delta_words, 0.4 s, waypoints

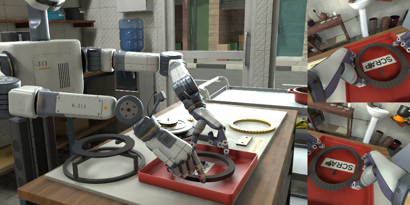R 72 364 741, 25 92 31, 77 1 -64, 58, tips 12 -2 124, 11 100 124, 6 44 72, -10 40 65, -22 39 59. L 153 365 867, -17 92 -35, -90 0 44, 59, tips 11 2 124, 11 -100 124, 6 -43 72, -10 -40 64, -22 -39 58. Base. Camera 406, -1 23 97, 100 3 0

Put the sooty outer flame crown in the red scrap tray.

R right 2 down 14 away 6 ccw 1 close 15t504502501i504495502m500500500r500500500l500500500 L left 4 down 13 near 3 tipnear 1 cw 1 close 15t503498500i505507502m500500500r500500500l500500500
